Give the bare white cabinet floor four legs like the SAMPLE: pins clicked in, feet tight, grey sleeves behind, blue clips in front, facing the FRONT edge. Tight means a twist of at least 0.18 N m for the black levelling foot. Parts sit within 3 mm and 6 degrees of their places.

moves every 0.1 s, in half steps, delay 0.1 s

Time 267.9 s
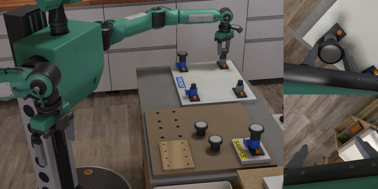C529 R434657456499600500546500589110e343615473 L605712743500600500423500437055e511656741

L498498499500570500500
L498498499500574500500
L497498501500574500500
L497498501500570500500
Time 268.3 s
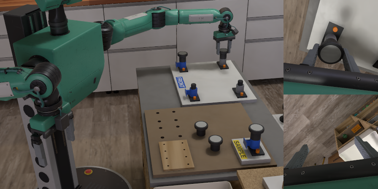C529 R434657456499600500546500589110e343615473 L605712743500600500402500481055e512656740

L497498501500554500500
L497498501500538500500
L497498501500532500500
L497498501500530500500
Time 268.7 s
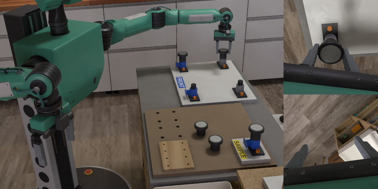C529 R434657456499600500546500589110e343615473 L605712743500600500402500522055e511656741

L497498501500530500500
L497498501500530500500
L497498501500530500500
L497498501500530500500
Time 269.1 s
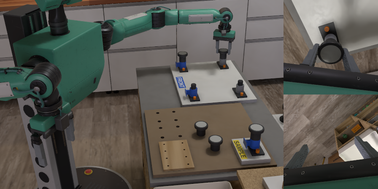C529 R434657456499600500546500589110e343615473 L605712743500600500410500544055e511656741

L497498501500530500500
L498498499500530500500
L498498499500530500500
L497498501500496500500
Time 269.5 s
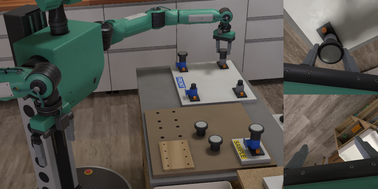C529 R434657456499600500546500589110e343615473 L605712743500600500422500563055e511656741

hold
hold
hold
hold
L498496499500498500524
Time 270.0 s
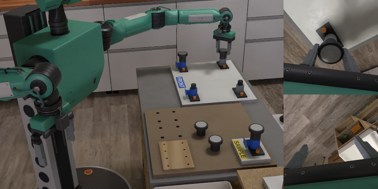C529 R434657456499600500546500589110e343615473 L605712743500600501422500562055e511656741

L498494499
hold
L498492499
L498476499
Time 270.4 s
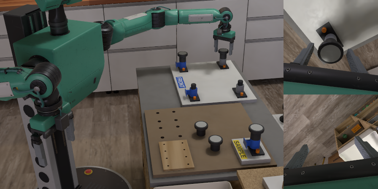C529 R434657456499600500546500589110e343615473 L605712743500600501422500562079e511656741

L496458495500498500500
L488446473500488500500
L478444444500476500500
L471452420500470500500
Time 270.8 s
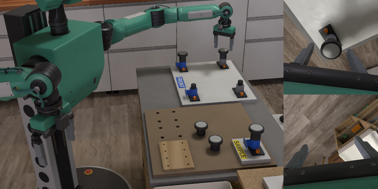C529 R434657456499600500546500589110e343615473 L603703739500600501418500557079e510655741

L467468404498468499500
L465480398498466499500
L463486397499466502500
L463490395499468502500
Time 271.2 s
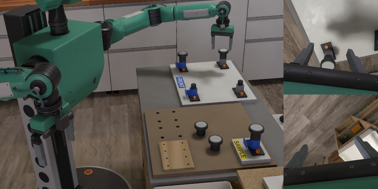C529 R434657456499600500546500589110e343614473 L597696718501600501406500535079e507653744

L464494393497468501500
L464498393497466501500
L463498397499466502500
L463498397499466502500e522504480
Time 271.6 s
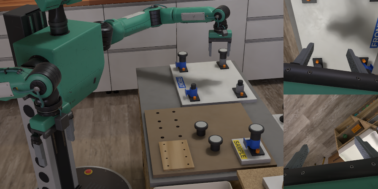C529 R434657456499600500546500589110e343614473 L589696695500600501401500510079e509654743

L464498395498466499500e528502474
L464498395498466499500e530506471
L464500395499466502500e538510461
L465500398499466502500e540510456
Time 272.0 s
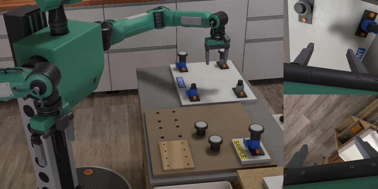C529 R434657456499600500546500589110e343614473 L582695672500600500401500485079e514655738

L463500397500466500500
L463500397500466500500
L465500398497466501500
L465502398497466501500
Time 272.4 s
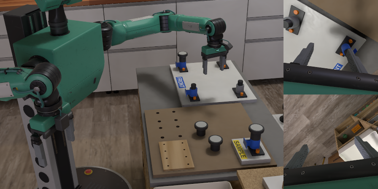C529 R434657456499600500546500589110e343615473 L574696649500600501408500460079e523657728

L462504399500468500500
L462506399500468500500
L465508398500466500500e538506427
L465512398500466500500e536508424
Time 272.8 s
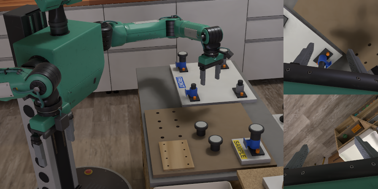C529 R434657456499600500546500589110e343615473 L567697627500600500421500439079e532661714

L465512398500466500500
L464514400499466502500
L466518401497466501500
L466524401498466499500
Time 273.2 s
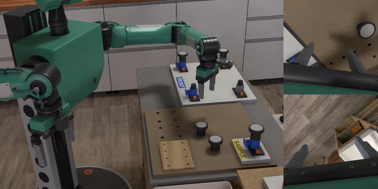C529 R434657456499600500546500589110e343615473 L560700604499600500439500421079e539663696

L467528404500468500500
L470534415500470500500
L474538428498472499500
L482536451498478499500
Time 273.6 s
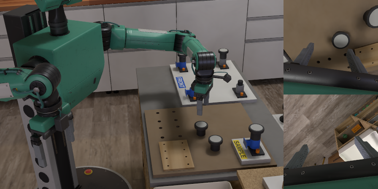C529 R434657456499600500546500589110e343615473 L553707584500600501460500408079e542667677

L490532474500484500500
L495520493
L498506499
L501498503498500499500
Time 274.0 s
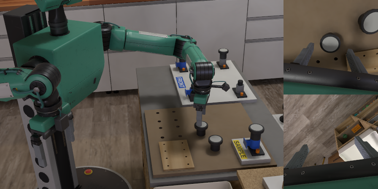C529 R434657456500600500546500589110e343615473 L551713578500600501469500405079e542671670

hold
L501500503
L499514502
L498530503
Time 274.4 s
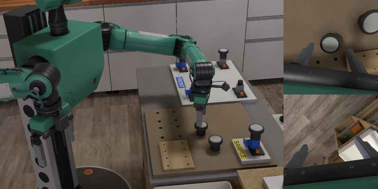C529 R434657456500600500546500589110e343615473 L551714578500600500469500405079e542671671

L500538504
L500540504
L498532503
L499522502
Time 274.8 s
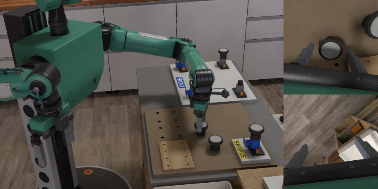C529 R434657456500600500546500589110e343615473 L551722579500600500469500405079e541675671

L499510502
hold
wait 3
L501500503
L503500504
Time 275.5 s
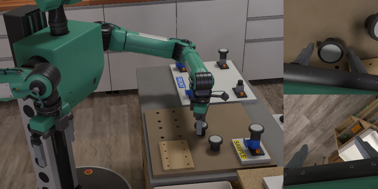C529 R434657456500600500546500589110e343615473 L551724579500600500469500405079e541676671

hold
hold
hold
L498498503500500500465
hold
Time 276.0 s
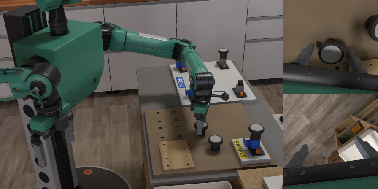C529 R434657456500600500546500589110e343615473 L552725579500600500469500405079e541676671

L499498502
hold
hold
hold
L500486504498494499500
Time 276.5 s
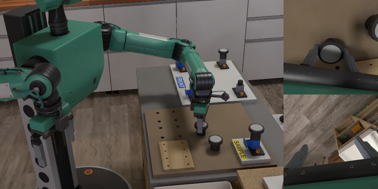C529 R434657456500600500546500589110e343615473 L551725579500600500469500405054e541676671

L502466505498486499500
L510446515500472500500
L522432531502456501500
L536428547500444500500
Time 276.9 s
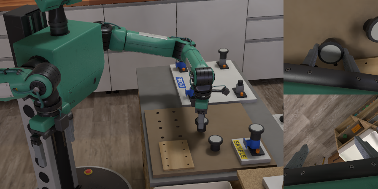C529 R434657456500600500546500589110e343615473 L552718580500600500480500402054e541674673

L547436563500436500500
L555446574500434500500
L559456579502434501500
L561468580502434501500
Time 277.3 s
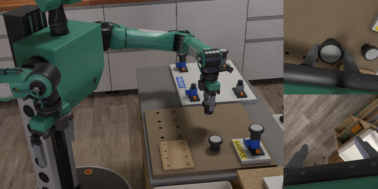C529 R434657456500600500546500589110e343615473 L562704592501600499526499403054e542668682

L564474582500434500500
L565482584500434500500
L564488586500434500500
L564494586500434500500
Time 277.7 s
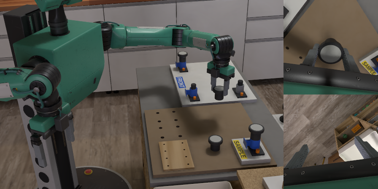C529 R434657456500600500546500589110e343615473 L576699610500600500569500428054e539665694

L565498584501434498500
L565500584501434498500
L563500583500436500500
L563502585500436500500e491490525
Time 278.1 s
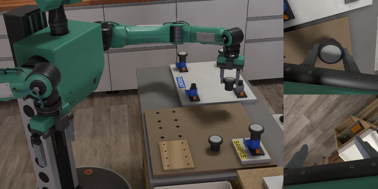C529 R434657456500600500546500589110e343615473 L590698628500600500596500471054e537664702

L564502586501434498500
L563502581501436498500
L556504572500442500500
L547506560500452500500
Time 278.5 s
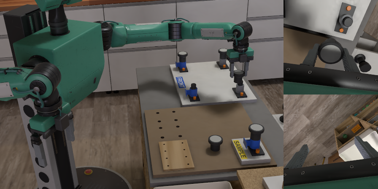C529 R434657456500600500546500589110e343615473 L604699646500600500598500520054e535663707

L534508546501464498500
L518506529501478498500
L507502513
hold
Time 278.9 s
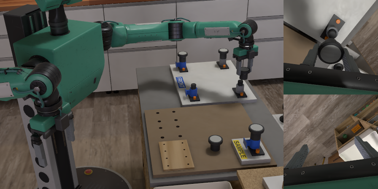C529 R434657456499600500546500589110e343615473 L612701657500600500589500546054e535662707

hold
L498498499500500500500
hold
L493502508500496500500
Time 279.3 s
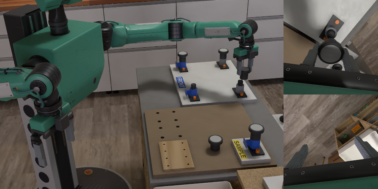C529 R434657456500600500546500589110e343615473 L613701657500600500588500547054e535662707

L486510517500488500500
L485518523500480500500
L489520519500478500500
L492518510500480500500
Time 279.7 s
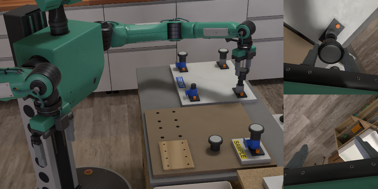C529 R434657456499600500546500589110e343615473 L611704660500600500584500554054e533664710

L496518503500480500500
L497514501500484500500
hold
hold
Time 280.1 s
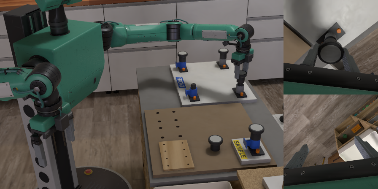C529 R434657456499600500546500589110e343615473 L610708661500600500575500566054e532665712

hold
L499502502
L499508502
hold
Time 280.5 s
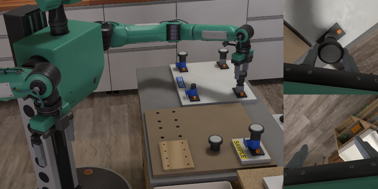C529 R434657456500600500546500589110e343615473 L610709661500600500575500566054e532665712

L497504501500506500500
L498500499500542500500
L500500500500582500500
L499500502498600499500
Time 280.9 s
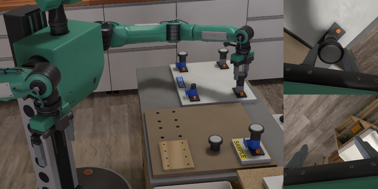C529 R434657456500600500546500589110e343615473 L610710661500600501588500548054e532666712

L499500502498604499500
L499500502498604499500
L499500502500604500500
L499500502500604500500
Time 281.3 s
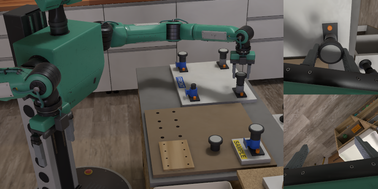C529 R434657456500600500546500589110e343615473 L610710661500600500596500473054e532665712

L499500502500604500500
L497500501498602499500
L497500501498604499500
L499500502500604500500
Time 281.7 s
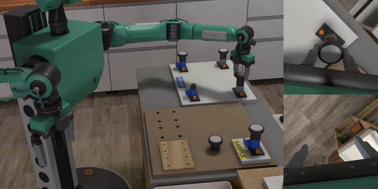C529 R434657456499600500546500589110e343615473 L610710661500600500549500413054e532664712

L499500502500604500500
L499500502501604498500
L499500502501604498500
L499500502500604500500
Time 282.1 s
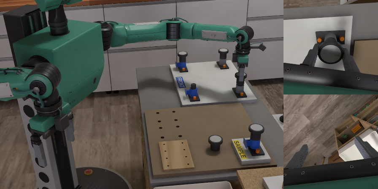C529 R434657456500600500546500589110e343615473 L610710661500600500474500404054e532663712

L499500502500604500500e500490500
L499500502501604498500
L499500502501604498500
L499500502500604500500
